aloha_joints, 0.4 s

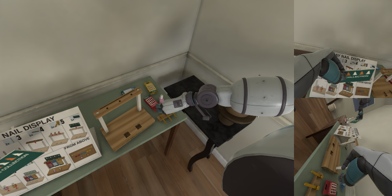R joints 30 82 -50 127 82 -13 -69, 504 -274 923, 62 8 -78, 3 99 12, 8, tips 21 37 153, 23 78 155, 9 54 93. L joints -27 40 45 137 79 -56 38, 406 393 1060, 23 -70 -68, -95 -31 1, 0, tips 22 -51 153, 25 -69 154, 9 -56 79. Torso joints 537. Base. Camera 140 -30 1511, 60 -25 -76, -38 -92 0
[-0.479, 0.694, 0.778, 2.385, 1.382, -0.974, 0.661, 0.00, 0.022, -0.051, 0.153, 0.025, -0.069, 0.154, 0.009, -0.056, 0.079, 0.524, 1.436, -0.865, 2.220, 1.426, -0.233, -1.200, 0.07, 0.021, 0.037, 0.153, 0.023, 0.078, 0.155, 0.009, 0.054, 0.093, 0.537, 0.000, 0.000, 0.000]

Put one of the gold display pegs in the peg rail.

[-0.479, 0.695, 0.777, 2.385, 1.382, -0.974, 0.661, 0.00, 0.023, -0.061, 0.149, 0.026, -0.060, 0.151, 0.009, -0.056, 0.079, 0.409, 1.381, -0.803, 2.104, 2.002, -0.293, -1.966, 0.07, 0.021, 0.037, 0.153, 0.023, 0.079, 0.155, 0.008, 0.054, 0.093, 0.537, 0.000, 0.000, 0.000]
